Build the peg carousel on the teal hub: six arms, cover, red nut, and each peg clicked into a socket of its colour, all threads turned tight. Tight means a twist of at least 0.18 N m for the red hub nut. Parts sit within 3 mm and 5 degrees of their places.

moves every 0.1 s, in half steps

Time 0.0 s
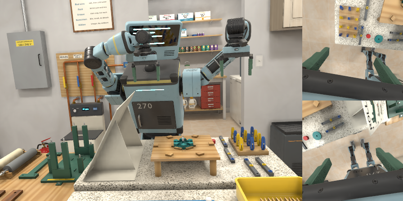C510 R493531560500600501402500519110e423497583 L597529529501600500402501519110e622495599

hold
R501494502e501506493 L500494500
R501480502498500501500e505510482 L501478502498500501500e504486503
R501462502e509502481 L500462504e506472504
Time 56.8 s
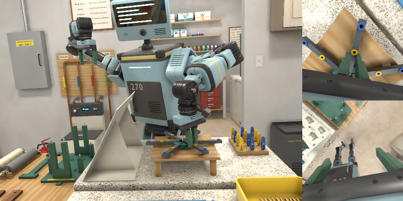C510 R413506593501600500422500562110e379477657 L537586466512599506411513457013e584504511

L499504498495500509500
L500506500493500514500
L502504499494500511500
hold
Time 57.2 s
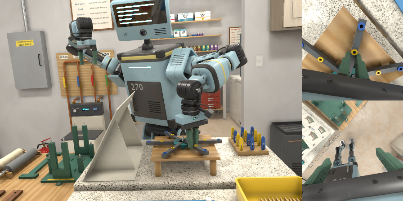C510 R413506593501600500422500562110e379477657 L537587466504600502410504456013e589506513

hold
L499504498497504504500
L499508498496506506500
L500508500498506505500
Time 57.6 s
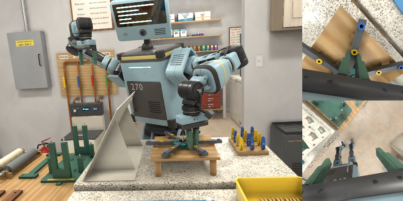C510 R413506593501600500422500562110e379477657 L536588466501600501409501459013e590507514

L502506499499502503515
hold
L502502499499500498500
hold
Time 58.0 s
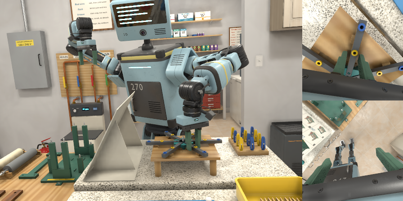C510 R413506593501600500422500562110e379477657 L537588466501600500409501459028e591507514

L498496501
L498474501
L500448500
L500438500
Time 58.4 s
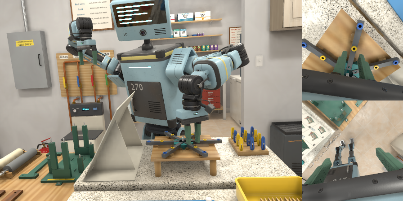C510 R413506593501600500422500562110e379477657 L537581466501600500409501459028e592506515

L501446502
L501468502
hold
L500500500
hold
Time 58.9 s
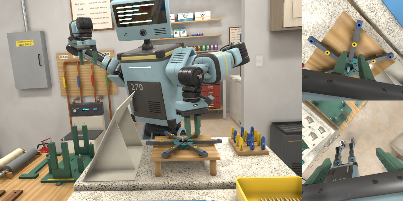C510 R413506593501600501422500562110e379477657 L537575466501600500409501459028e593504516

hold
B501496503
B503490507
B505482513
B507476517
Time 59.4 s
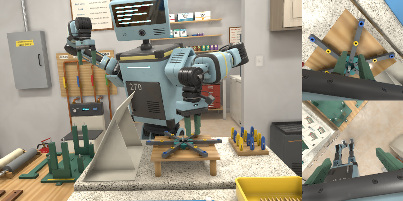C510 R411506593500600501420500560110e374477656 L537575468501600500409501458028e591504519

B508471521
B509469522
B510468523
B510468524
